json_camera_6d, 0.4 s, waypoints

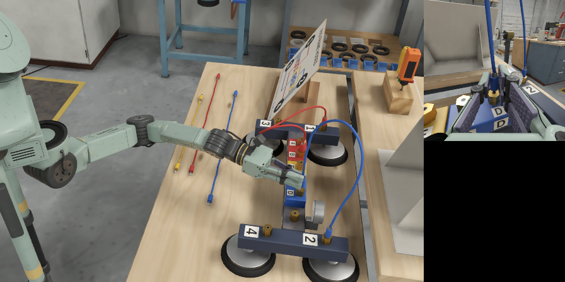R 230 98 1231, 87 37 -34, -50 53 -69, 13. Base. Camera 1023, 1 -78 -62
{"arm": {"position": [0.230, 0.098, 1.231], "rotation": [0.074, -0.765, -0.639, -0.496, 0.528, -0.690], "gripper": 0.013}, "base": [0.000, 0.000, 0.000]}

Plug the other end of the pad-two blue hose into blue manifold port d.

{"arm": {"position": [0.231, 0.113, 1.242], "rotation": [0.088, -0.761, -0.643, -0.494, 0.527, -0.691], "gripper": 0.000}, "base": [0.000, 0.000, 0.000]}
